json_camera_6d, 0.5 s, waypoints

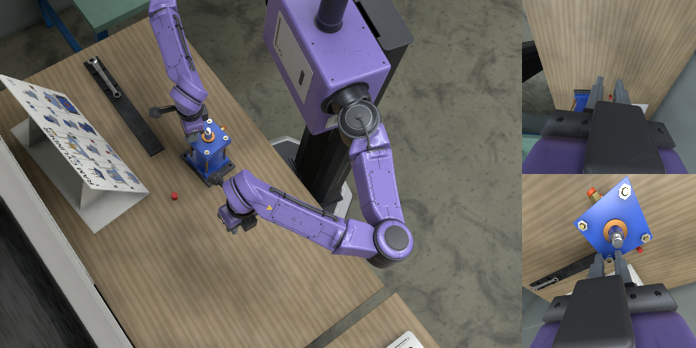R -192 -110 1696, -8 41 91, 33 87 -36, 22. L -55 122 1509, -9 41 91, -83 47 -30, 22. Base. Camera 1688, 9 -41 -91
{"right": {"position": [-0.192, -0.110, 1.696], "rotation": [0.940, -0.270, 0.207, 0.330, 0.873, -0.358], "gripper": 0.022}, "left": {"position": [-0.055, 0.122, 1.509], "rotation": [0.549, 0.780, -0.299, -0.831, 0.472, -0.295], "gripper": 0.022}, "base": [0.000, 0.000, 0.000]}

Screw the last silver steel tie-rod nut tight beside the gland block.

{"right": {"position": [-0.192, -0.109, 1.696], "rotation": [0.114, -0.903, 0.414, 0.990, 0.138, 0.030], "gripper": 0.022}, "left": {"position": [-0.055, 0.123, 1.509], "rotation": [0.549, 0.780, -0.300, -0.831, 0.471, -0.296], "gripper": 0.022}, "base": [0.000, 0.000, 0.000]}
